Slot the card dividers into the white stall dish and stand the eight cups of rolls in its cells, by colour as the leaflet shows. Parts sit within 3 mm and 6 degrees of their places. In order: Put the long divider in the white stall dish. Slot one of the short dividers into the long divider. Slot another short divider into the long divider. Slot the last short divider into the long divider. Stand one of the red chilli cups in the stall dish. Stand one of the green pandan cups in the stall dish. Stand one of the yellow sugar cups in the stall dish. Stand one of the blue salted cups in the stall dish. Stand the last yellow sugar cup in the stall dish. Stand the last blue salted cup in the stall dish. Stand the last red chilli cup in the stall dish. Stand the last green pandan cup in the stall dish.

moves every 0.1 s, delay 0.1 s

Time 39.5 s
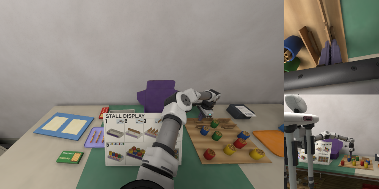C535 R613641374500600500500500600002e538563328

R496455499
R491458498
R482470496e476479503
R475482495e469485507
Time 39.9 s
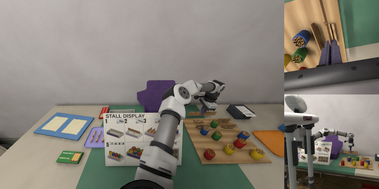C535 R609624373501600500500500600002e532554329

R472493495
R471498495499499500500e467492507
R463499495e458493507
R453500495e448497508
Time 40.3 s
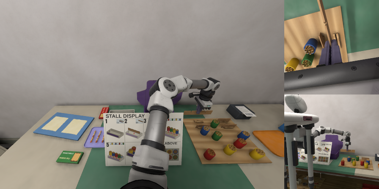C535 R596623371500600500499500600002e516549332

R446500496e443500506
R445500497e441506504
R444499499e444503499
R444499499e445506496
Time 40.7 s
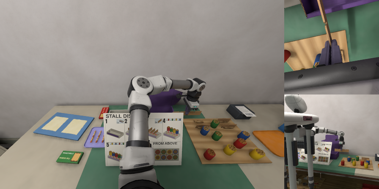C535 R574623370500600500499500600002e493550334

R444499499500499500500e446507493
R444500499
R444500500
R444500499
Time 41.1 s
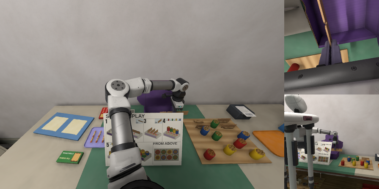C535 R550623370501600501498499600002e471551329

R444500499
R444500499
R443500500499499500500
R443500500
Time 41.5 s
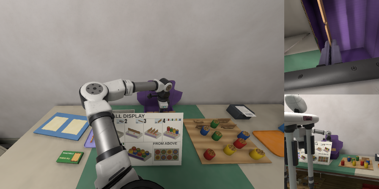C535 R527623370500600500497500600002e453550320

R444500499
R445500500
R445501504
R445501509
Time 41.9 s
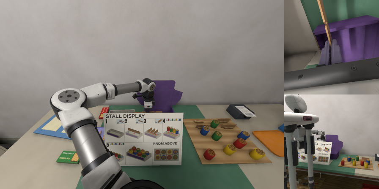C535 R503623371501600500497500600002e439551310

R447501517
R451501524
R458501530
R465502530
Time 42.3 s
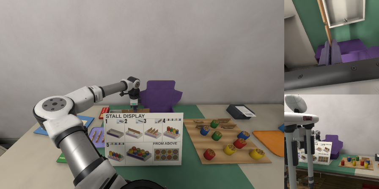C535 R483623380501600499497501600002e434554306

R475501524
R484501516
R493500508
R497500503
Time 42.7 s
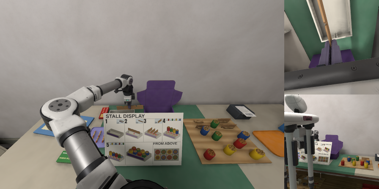C535 R475623388500600500497500600002e435556308

hold
hold
hold
R501500500e506485500
Re512472500
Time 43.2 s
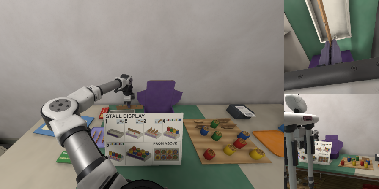C535 R475623388500600500497500600002e436554308

R500500500e515466499
R500500499e516468499
Re518470500
Re520473501
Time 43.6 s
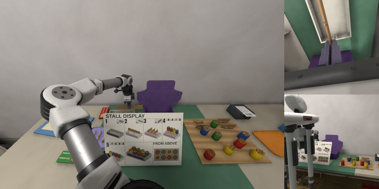C535 R475623388500600500497500600002e443541308

R499500500e516480501
R499500500
hold
hold
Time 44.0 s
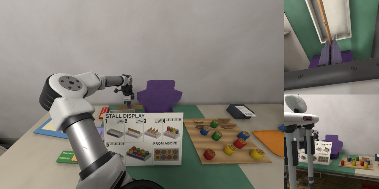C535 R475623388500600500497500600002e447536308

R494502500500499502500e495506500
R486506500500499503500e489513499
R476511501499500503500e482522497
R469515502500500502500e478528496
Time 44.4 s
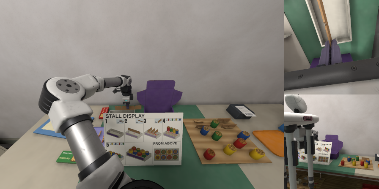C535 R470625388497600500497500600002e443541308

R466518501500500503500e477531495
R468519501500500503500e480531495
R478518501500500503500e489522499
R488516501500500503500
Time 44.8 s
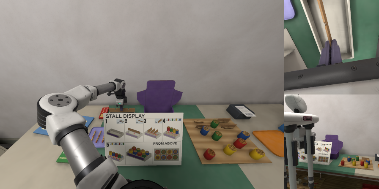C535 R457633389494600499496500600002e435552306

R496509500
hold
hold
hold
hold
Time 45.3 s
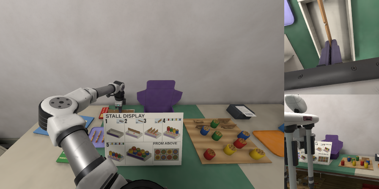C535 R456635389492600500496500600002e435553306

R501502501
R501504501
R500506501
R500506500
R500505500
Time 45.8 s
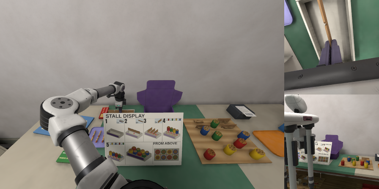C535 R456637389492600500496500600002e435554307

R500505500
R500505500
R501504500
R502503500
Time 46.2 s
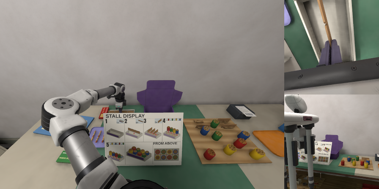C535 R457639389492600500496500600002e435555307

R502503500500500499500
R502504500500500498500
R501504500500500497500
R501504500501500496500
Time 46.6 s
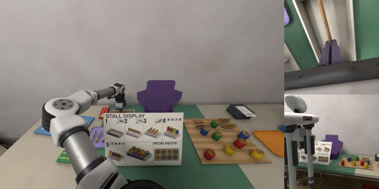C535 R457640389494600499496500600002e434556307

R501504500501500496500
R501505500500500497500
R500506500500500497500
R500507500
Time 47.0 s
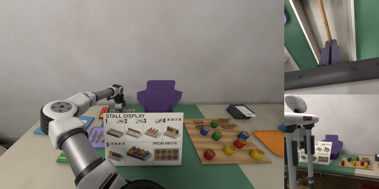C535 R457642389499600500496500600002e433559306

R500506500500500499500
R500506500
R500506500
R500506500
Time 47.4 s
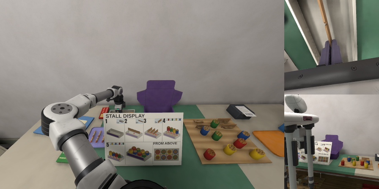C535 R457645389500600500496500600002e432560307

R500506500
R500506500
R500505500
R500504500
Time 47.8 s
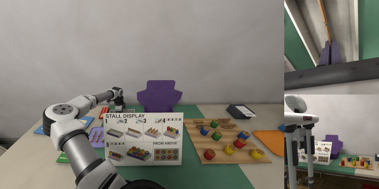C535 R457647389500600500496500600002e432562307

R500504500
R500504500
hold
hold
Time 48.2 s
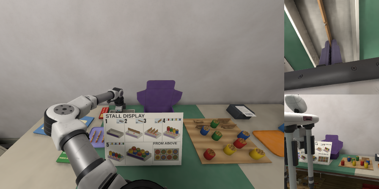C535 R457648389499600500496500600002e433562307

R500500500500500500500
hold
hold
hold
R500500500500500500511
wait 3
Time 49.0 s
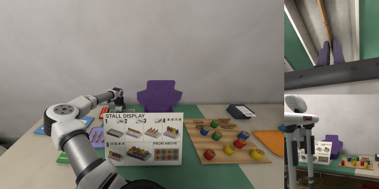C535 R457648389499600500496500600013e433562307

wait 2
R500493500500500499500
R499484500500500498500
R499469500
R500459499
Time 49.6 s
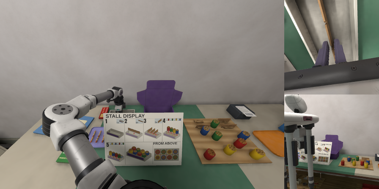C535 R456644389501600500496500600013e432559306

R508457495
R516464490
R521477487
R523489486499500500503e499492494
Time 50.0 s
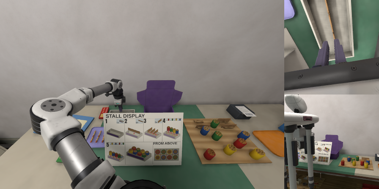C535 R461628386501600501496499600013e432550302

R528497486e498501498
R534499487e497509501
R544499489e503506507
R552499491500501500504
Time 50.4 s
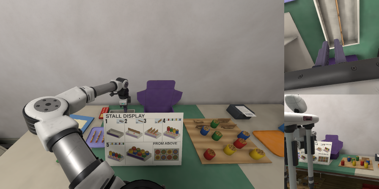C535 R473626380501600500496500600016e432552303

R558499495
R559500497
R559500499
R559500500
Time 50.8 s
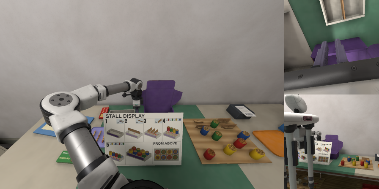C535 R497626378500600500497500600017e442550312

R559499501500500500503
R559499501
R558500501
R558500500500501499500
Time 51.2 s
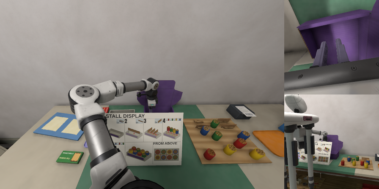C535 R522625378500600500497500600020e456551323

R559500500
R559500501
R559500501501500500503
R558499501
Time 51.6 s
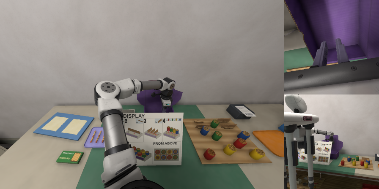C535 R546626378501600499498501600020e474553331

R559499501
R559500501500501500504
R559500500
R558500500
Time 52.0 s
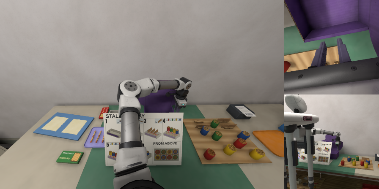C535 R571625378501600499499501600025e495556336

R558500497
R558500493
R556499485
R552499477
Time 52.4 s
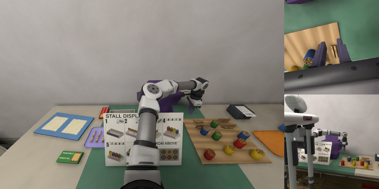C535 R595625376501600499499501600025e517560335

R546499471
R538500469
R527500475
R518499483
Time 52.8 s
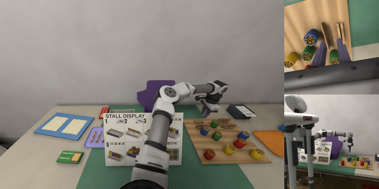C535 R612625364501600499499501600025e529560331

R509499492
R503500497
hold
hold
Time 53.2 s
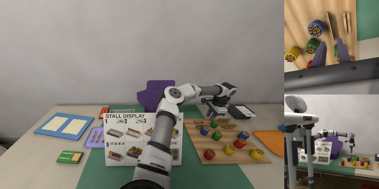C535 R616625360501600500499500600025e531560331

Re501496499
Re503488496
Re505483494
R499500500e506481493
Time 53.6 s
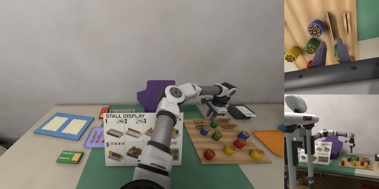C535 R616625361501600500499500600025e532556329

Re506481492
hold
hold
Re502497499
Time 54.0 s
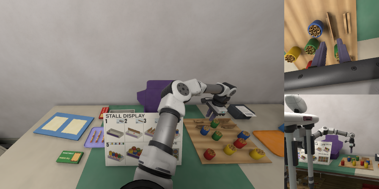C535 R616625361501600500499500600025e533551327

hold
hold
hold
R502508500500500501500
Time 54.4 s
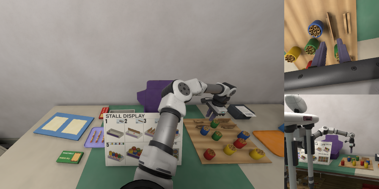C535 R616625361501600500499500600025e533551327

R504516501501500502500
R507529500
R508537500
R505539500
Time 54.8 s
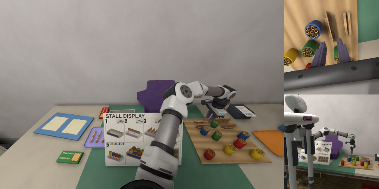C535 R618633361500600500499500600025e538557327

R502534500
R500526500
R500518500
R500509500
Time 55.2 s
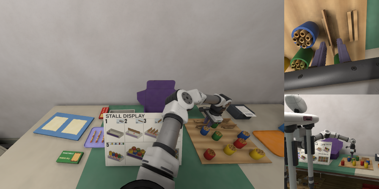C535 R619646361499600501499499600025e539564328

hold
hold
R500500500500500500475
hold
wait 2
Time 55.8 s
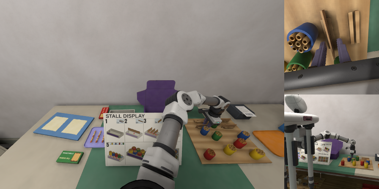C535 R619647361499600501499499600025e539564328

hold
hold
hold
hold
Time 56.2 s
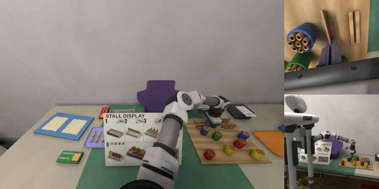C535 R619647361500600501499499600002e539564328

R500492500499500500500
R500482500
R500468501
R499459501
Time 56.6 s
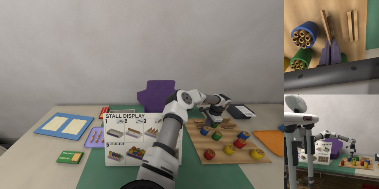C535 R619641361500600500499500600002e538561327

R493458502
R485463502
R469473504499503500500e465481507
R454481506499506500500e450484511
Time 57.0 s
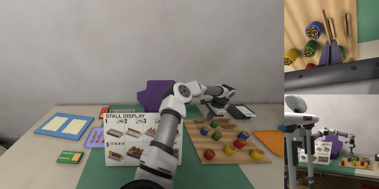C535 R612625362500600500500500600002e531552328

R444490507499511499500e440493514
R442495506500514500500e440498511
R441499506500516500500e440505509
R442499507499516500500e442504504
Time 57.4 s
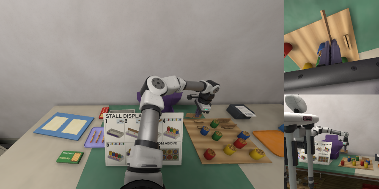C535 R589622365500600500519500598002e506550333

R442500507499516500500e445503500
R442500507499515500500e448498495
R442501507500515500500
R442500507500516500500
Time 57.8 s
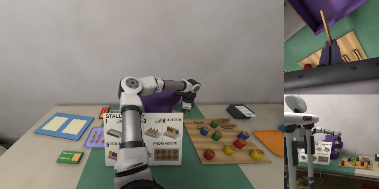C535 R565623368501600500540500592002e483550332

R442500506500516500500
R441500507499515501500
R442500507499515501500
R442500507500516500500
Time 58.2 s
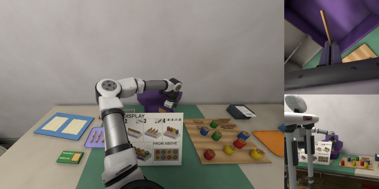C535 R540623371500600500560500580002e464550326

R442500507500516500500
R441500507500516500500
R442501507500515500500
R442501507500515500500
